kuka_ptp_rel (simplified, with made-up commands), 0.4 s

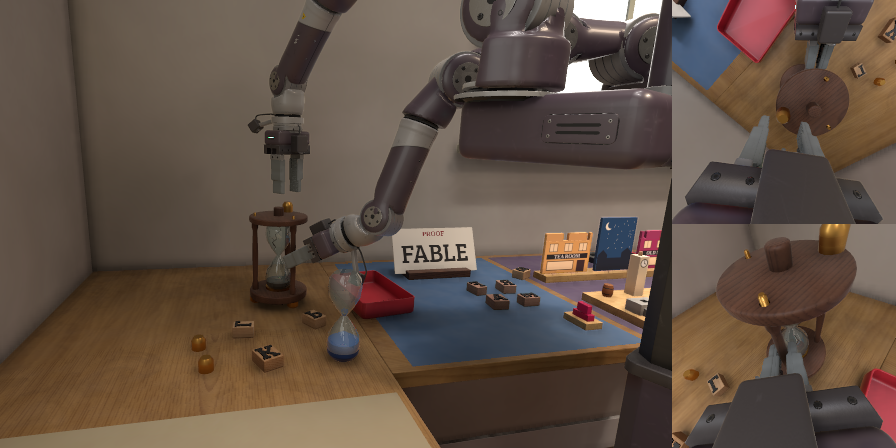R joints -56 88 15 58 41 -44 -14, 476 249 106, 79 36 -50, 41 -91 0, 12. L joints 3 52 17 68 0 43 -169, 557 216 248, 0 0 -100, -25 97 0, 42. Torso joints 902. Base. Camera -255 704 365, 77 -60 -21, -61 -79 3

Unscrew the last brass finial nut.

R: PTP_REL {A1 0.05, A2 0.03, A3 -0.02, A4 -0.04, A5 -0.05, A6 0.06, A7 0.01}
R: GRIP(0.0)
L: PTP_REL {A1 -0.16, A2 0.42, A3 0.14, A4 -0.26, A5 -0.17, A6 -0.52, A7 -1.38}
